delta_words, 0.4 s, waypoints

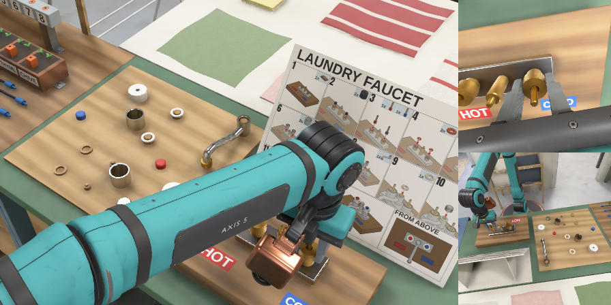R 136 780 522, 0 100 0, 86 0 -52, 31. Camera 873, 0 72 69, 100 0 0

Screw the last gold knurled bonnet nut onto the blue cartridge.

R down 1 cw 4 close 11
